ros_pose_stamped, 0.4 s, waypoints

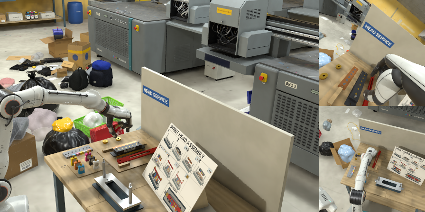R 679 298 150, 16 7 -98, 95 26 18, 33, tips 22 29 177, 22 104 178, 9 61 105, -14 57 94, -30 55 85. Base. Camera 220 -1445 1055, 33 86 -39, 94 -35 3
pose: {position: {x: 0.6790, y: 0.2976, z: 0.1496}, orientation: {x: 0.604, y: 0.792, z: 0.078, w: 0.043}}
gripper: {position: 0.0328}
thumb: {thumb_x: 0.0216, thumb_y: 0.0287, thumb_z: 0.1768}
index: {index_x: 0.0216, index_y: 0.1042, index_z: 0.1782}
middle: {middle_x: 0.0087, middle_y: 0.0614, middle_z: 0.1052}
ring: {ring_x: -0.0141, ring_y: 0.0572, ring_z: 0.0939}
little: {little_x: -0.0304, little_y: 0.0555, little_z: 0.0848}
base: {forward: 0.0000, left: 0.0000, turn_left: 0.000}

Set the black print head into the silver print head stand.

pose: {position: {x: 0.6930, y: 0.3052, z: 0.1317}, orientation: {x: 0.408, y: 0.908, z: 0.028, w: 0.096}}
thumb: {thumb_x: 0.0216, thumb_y: 0.0290, thumb_z: 0.1771}
index: {index_x: 0.0212, index_y: 0.1037, index_z: 0.1782}
middle: {middle_x: 0.0086, middle_y: 0.0615, middle_z: 0.1047}
ring: {ring_x: -0.0141, ring_y: 0.0573, ring_z: 0.0940}
little: {little_x: -0.0302, little_y: 0.0555, little_z: 0.0843}
base: {forward: -0.0001, left: 0.0001, turn_left: 0.000}
